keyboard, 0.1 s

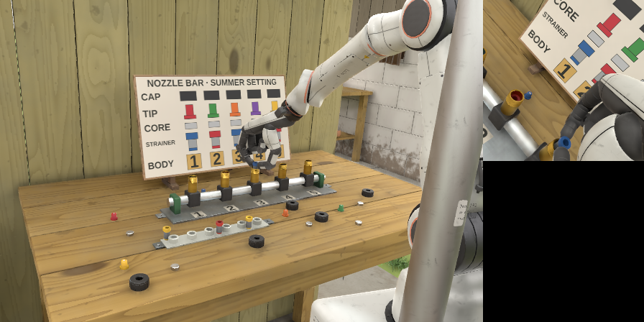R 61 368 1166, -5 100 5, -77 -7 64, 4, tips 24 48 155, 25 83 157, 9 64 89, -14 61 80, -31 59 72. Base. Camera 467, 1 29 96, 100 -5 0

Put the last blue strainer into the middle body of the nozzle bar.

> thumb 0 -1 0
